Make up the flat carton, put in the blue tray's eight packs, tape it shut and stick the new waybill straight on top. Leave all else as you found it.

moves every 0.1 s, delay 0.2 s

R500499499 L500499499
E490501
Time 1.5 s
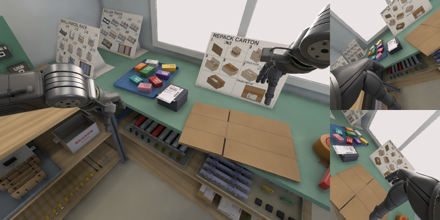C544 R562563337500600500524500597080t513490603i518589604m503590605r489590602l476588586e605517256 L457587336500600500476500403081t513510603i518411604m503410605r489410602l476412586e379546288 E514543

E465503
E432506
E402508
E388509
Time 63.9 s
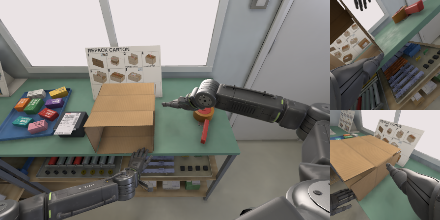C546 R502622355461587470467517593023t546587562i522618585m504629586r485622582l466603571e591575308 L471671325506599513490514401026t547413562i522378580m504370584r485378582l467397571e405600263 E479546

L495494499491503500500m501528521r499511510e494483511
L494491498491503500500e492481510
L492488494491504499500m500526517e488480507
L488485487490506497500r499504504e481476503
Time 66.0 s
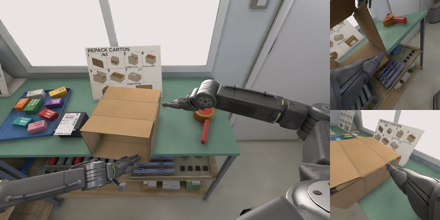C547 R502622354461587470467517593024t546587562i522618585m504629586r485622582l466603571e592574307 L461659311516598485469491405025t547413562i522378580m503372587r486381585l467397571e388580261 E479546

Ri501502497 Lm500498498
L502500497
L516500489m500498497
Ri500503496 L533500479
L548500470e520523507
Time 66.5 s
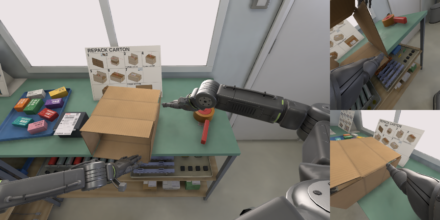C547 R502622354461587470467517593023t546587562i522617585m504629586r485622582l466603571e592574307 L461659311516598485469491405026t547413562i522378580m503371586r486381585l467397571e388580261 E479546

L555499467m500499498
L558499465m500499498
L557499466
L542499474
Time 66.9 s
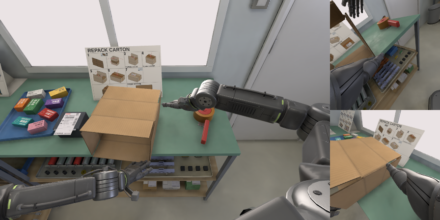C547 R502622354461587470467517593023t546587562i522618585m504629586r485622582l466603571e592574307 L473659304516598485469491405025t547413562i522378580m503372587r486381585l467397571e393587263 E479546

L525499485
hold
hold
hold
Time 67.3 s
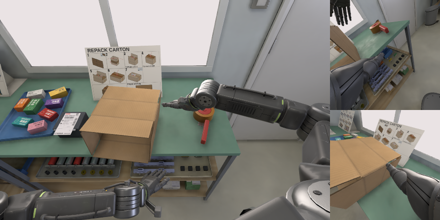C547 R502622354461587470467517593024t546587562i522618585m504629586r485622582l466603571e591574307 L488659295516598485469491405025t547413562i522378580m503373589r486381585l467397571e401594265 E479546

hold
B502501496
Ri500499500 B508505484
Ri500502497 B516510466
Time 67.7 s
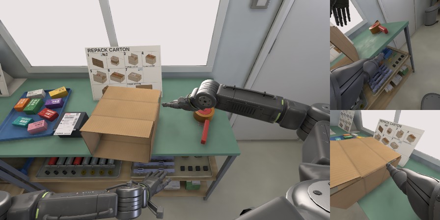C547 R502622354461587470467517593024t546587562i522618585m504629586r485622582l466603571e592574307 L489659295516598485469491405025t547413562i522378580m503373589r486380585l467397571e402595265 E479546

B524515449
R497500501500500500500 B529518439
B530518438
B526516444
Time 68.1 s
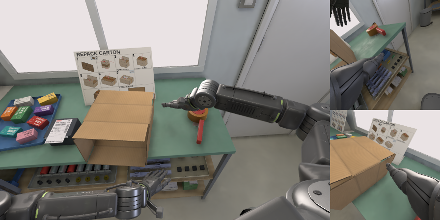C546 R501622355461587470467517593023t546587562i522617585m504629586r485622582l466603571e590575308 L488659296516598485469491405025t547413562i522378580m503373589r486380585l467397571e401595266 E479546

B520513457
B511507475
B505504486
L500499497 B506508480
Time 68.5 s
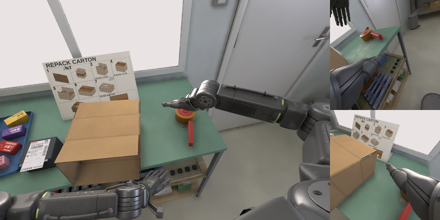C547 R502622354461587470467517593023t546587562i522618585m504629586r485622582l466603571e593574306 L489659294516598485469491405025t547413562i522378580m503373589r486380584l467397571e403595264 E479546

B512516463
B518521447
B521524439
Lr499498497 B521524438
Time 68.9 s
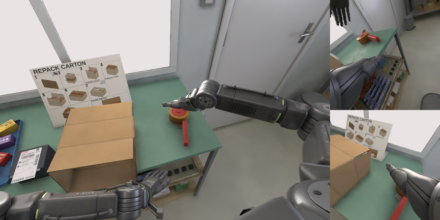C546 R501622355461587470467517593024t546587562i522618585m504629586r485622582l466603571e590574308 L488659295516598485469491405025t547413562i522378580m503373589r486380584l467397571e400595265 E479546

B517521446
B512515462
Ri500499500 B506508482
Ri501502497 Lr500498497
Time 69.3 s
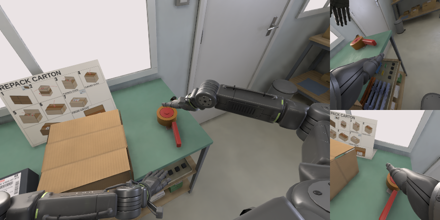C547 R502622354461587470467517593024t546587562i522618585m504629586r485622582l466603571e593574306 L489659295516597485469491405025t547413562i522378580m503373588r485380584l467397571e403595264 E479546

hold
hold
Ri500503496
hold
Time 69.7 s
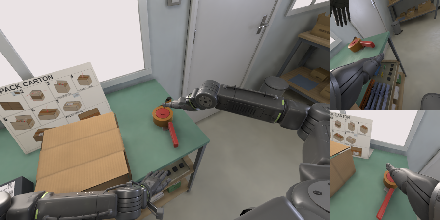C547 R502622354461587470467517593023t546587562i522617585m504629586r485622582l466603571e592574307 L489659295516598485469491405025t547413562i522378580m503373588r485380585l467397571e402595265 E479546

hold
hold
hold
E501500
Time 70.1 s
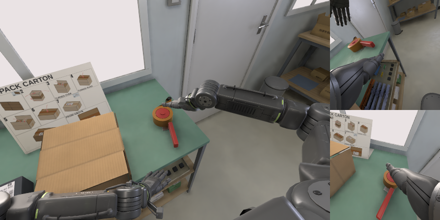C547 R502622354461587470467517593023t546587562i522618585m504629586r485622582l466603571e592574307 L489659295516598485469491405025t547413562i522378580m503373588r485380585l467397571e402595265 E479546

E516502
E544507
E579513
E609517
E624520
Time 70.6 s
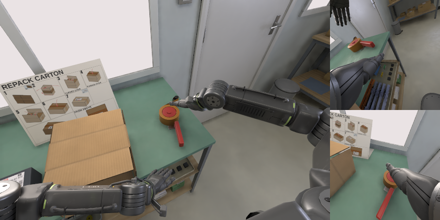C547 R513622353459587474475517595024t546587562i522618585m504629586r485622582l466603571e598574298 L494658295515598484460491409025t547413562i522378580m503373588r485380585l467397571e405595273 E484547

E620519
E598516
Ri500499500 E562510
Ri500502497
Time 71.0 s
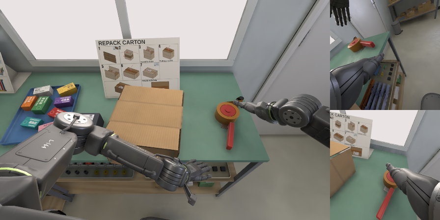C552 R568620332451587496523517596024t546587562i522618584m504629586r485622582l466603571e617573243 L524657289505598479422491438025t547413562i522378580m503373588r485380585l467397571e435593311 E512552

hold
Lm500498497
hold
hold
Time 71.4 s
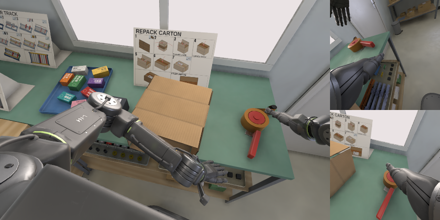C553 R583620319451587504538517591023t546587562i522618585m504629586r485622582l466603571e618572224 L533657284502598478413491451025t547413562i522378580m503373588r485380585l467397571e448593319 E521553

hold
L490500477m500498497
L482500454
L474500435e498528479
L473499431e501529476
L479499448
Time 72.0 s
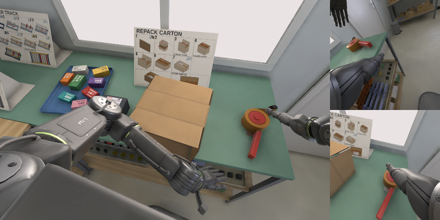C553 R583620319451587504538517591024t546587562i522618585m504629586r485622582l466603571e617572223 L530657276502598478413491451025t547413562i522378580m503373589r485380584l467397571e448595317 E521553

hold
L495499489
hold
Ri500499500
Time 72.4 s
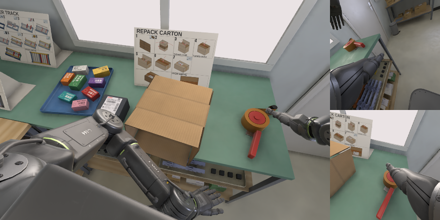C553 R583620319451587504538517591024t546587562i522618585m504629586r485622582l466603571e618572224 L524657261502598478413491451025t547413562i522378580m503373589r485380584l467397571e448603311 E521553

Ri501502497
R498497499 L499497499
R499491499e500493501 L499492499e500492501
R499483500i500503496e500484501 L499483500e500483501
R499473500e500476501 L499474500e500475501
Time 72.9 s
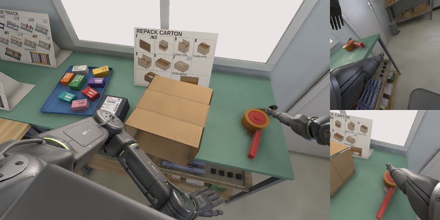C553 R583620319451587504538517591023t546587562i522617585m504629586r485622582l466603571e618572224 L524656261502598478413491451025t547413562i522378580m503373589r485380584l467397571e448603311 E521553

R498467499e500472501 L499468500r500498497e500471501
R498466499e500471501 L499467499e500470501
R499467499e500470501 L499468499e500470501
R499470499e500471501 L499470499e500470501
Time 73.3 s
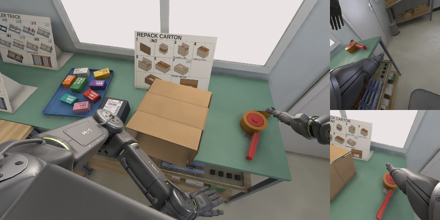C553 R583619319451587504538517591023t546587562i522618585m504629586r485622582l466603571e618572224 L524655261502598478413491451025t547413562i522378580m503373589r485380584l467397571e448603311 E521553

R499471500e500471501 L499471500r500498497e500471501
R499472500e500473501 L499472500e500472500
R499474500e499474501 L499475500e499473500
R498481499e499478501 L498482499e499476499
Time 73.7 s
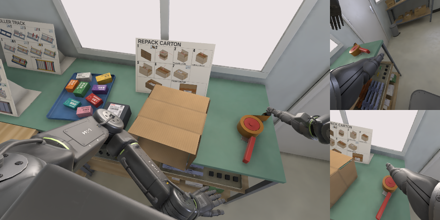C553 R583618319451587504538517591024t546587562i522618585m504629586r485622582l466603571e618572224 L524655261502598478413491451025t547413562i522378580m503373589r485380584l467397571e448603311 E521553

R498489499 L498490499
hold
hold
Ri500499500
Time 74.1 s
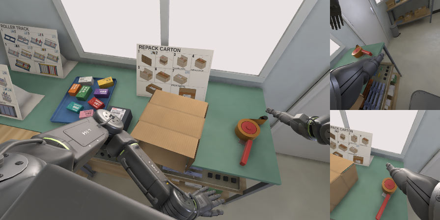C553 R583620319451587504538517591024t546587562i522618585m504629586r485622582l466603571e618572224 L524656261502598478413491451025t547413562i522378580m503373589r486380585l467397571e448603311 E521553

Ri500502497
hold
B500501501
B500507509
B499521525
B497536544
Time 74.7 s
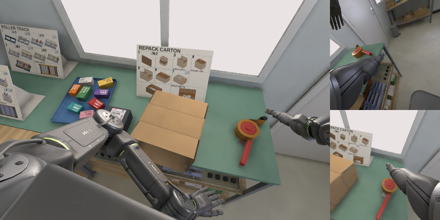C553 R583620319451587504538517591023t546587562i522618585m504629586r485622582l466603571e617572224 L524657261502598478413491451025t547413562i522378580m503373588r486380585l467397571e448603311 E521553

B495547557
B494551563
B495550561
B496542551
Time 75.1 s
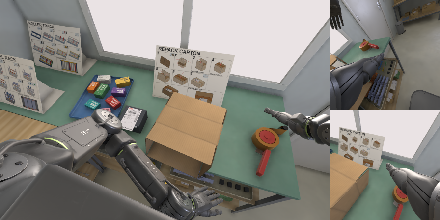C553 R581620320451587504538517591023t546587562i522618585m504629586r485622582l466603571e615572225 L522657261502598478413491451025t547413562i522378580m503373588r486380584l467397571e444603312 E521553

B498528534
B499512515
hold
hold
